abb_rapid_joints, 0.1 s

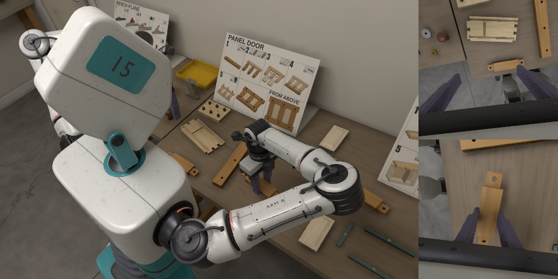R joints 108 37 -113 117 -82 73 -9, 387 -140 65, 0 0 -100, 99 -10 0, 39. L joints -20 132 36 120 -51 78 -134, 356 259 228, 0 0 -100, 0 -100 0, 128. Torso joints 362. Base. Camera -89 -548 994, 41 54 -73, 68 -72 -15
T_ROB_R: MoveAbsJ [108.2,37.3,-113.5,117.1,-82.1,72.7,-8.5], vmax, fine, tool0;
T_ROB_R: g_MoveTo 39.4;
T_ROB_L: MoveAbsJ [-20.0,132.3,35.7,119.6,-51.2,78.4,-133.8], vmax, fine, tool0;
T_ROB_L: g_MoveTo 128.0;
Set_torso [361.8];
Set_base [0.0,0.0,0.0];

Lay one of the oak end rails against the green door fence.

T_ROB_R: MoveAbsJ [107.8,38.5,-114.0,110.9,-81.0,73.4,2.3], vmax, fine, tool0;
T_ROB_R: g_MoveTo 29.4;
